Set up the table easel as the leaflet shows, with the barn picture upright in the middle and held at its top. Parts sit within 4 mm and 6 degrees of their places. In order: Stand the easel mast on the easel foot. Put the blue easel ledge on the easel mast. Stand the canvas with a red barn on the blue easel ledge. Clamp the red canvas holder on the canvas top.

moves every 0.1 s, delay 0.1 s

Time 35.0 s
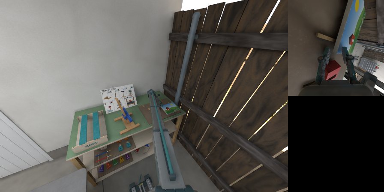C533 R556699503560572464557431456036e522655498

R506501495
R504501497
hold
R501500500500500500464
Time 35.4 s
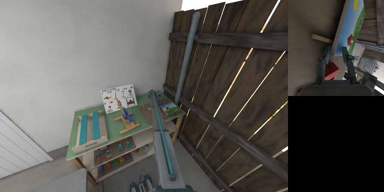C533 R558699501560572464557431456036e524655496

hold
hold
hold
R500501500500500501500
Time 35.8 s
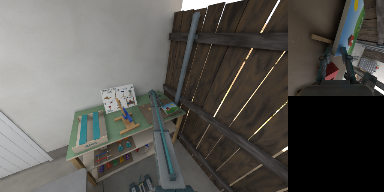C533 R558699501560572464557431456031e524655496

hold
R500501500
hold
hold
R499494499503500500500
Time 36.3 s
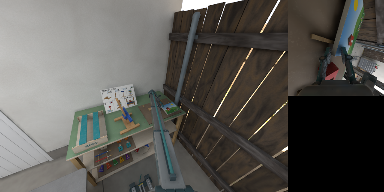C532 R558699501560571464556430456030e524656497

R498487498506501499500
R498476495510502497500
R500468491512503496500
R503464487514504495500
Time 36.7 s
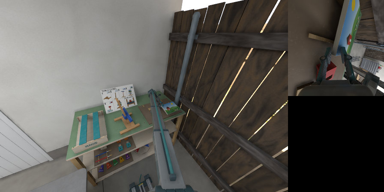C532 R558695500562571467553431451026e523652495

R506462483515506494500
R508464480515507494500
R510466477514508495500
R511467475514509496500
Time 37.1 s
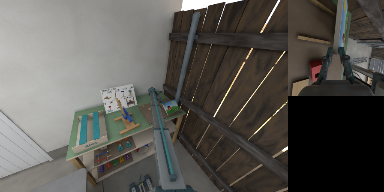C532 R559683495565571474545436437019e522642485

R510466474512508497500
R504460478509503499500
R494453482505497501500
R481452481503489503500
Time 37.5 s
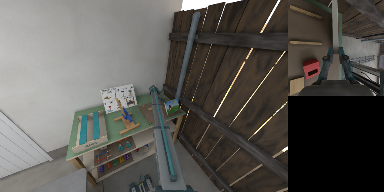C533 R562671487566573479539444427016e525631475

R468454477502482504500
R459460471502478505500
R453464467502476505500
R451467465502476505500
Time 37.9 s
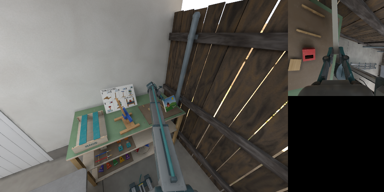C533 R552657479564576493555448434015e518616461

R449470464502476505500
R448472463502477505500
R446475462502477505500
R446476462502477506500
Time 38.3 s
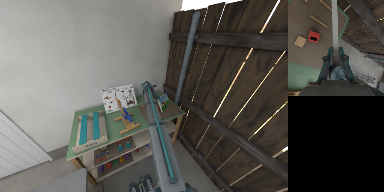C533 R535647468559580512573454450015e506606439

R445478461501476506500
R445478461501476506500
R444480460502476505500
R444481460502476505500
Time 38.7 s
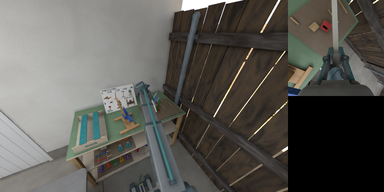C533 R517640456548583528587460472015e496598418

R443482460502477506500
R443483460502477506500
R443485461502476506500
R442486461502476506500
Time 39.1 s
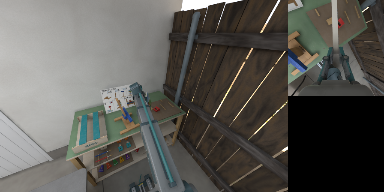C533 R499634443533585540594466495015e488592399

R442488461502476506500
R442489461502476506500
R443492461502476506500
R443495462502476506500
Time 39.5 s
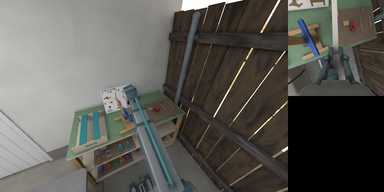C533 R480630430516586549594471520015e481589382

R445498464502477506500
R451503469501479506500
R460506475501483505500
R472507483501488504500
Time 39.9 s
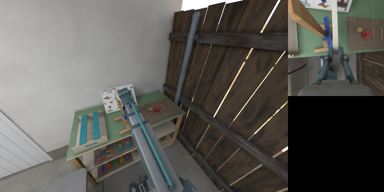C532 R463630419498585552588477542015e476589369

R483505490501492502500
R492503495
hold
hold
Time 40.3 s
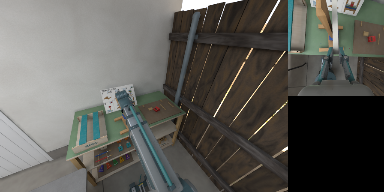C533 R457631416491585552584478550015e474591365

hold
R500504500
R499509500501500501500
R498512500
R499513500
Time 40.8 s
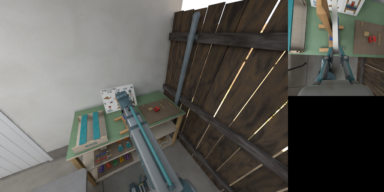C533 R457633416490585552584479550015e474592365

R500512500
R501512500
R502511500
R502510500
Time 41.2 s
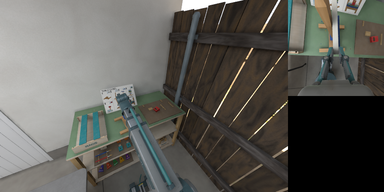C533 R457637416490584553584479550015e474595365

hold
R500503501
hold
hold
R500501500500500500518
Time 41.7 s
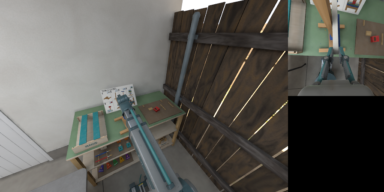C532 R457639416490584553584479550015e474597365

hold
hold
hold
hold
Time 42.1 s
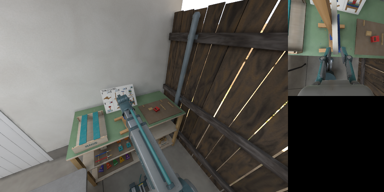C533 R457639416490584553584479550033e474598365

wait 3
R501492496
R503484491500501500503
R510474487501503500500
R520470487501505500506
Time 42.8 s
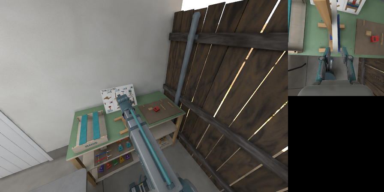C533 R457637415490584553584479550034e475596364

R536475498502511501500
R549485511502517502505
R555499525503521502500
R555512535504524502505
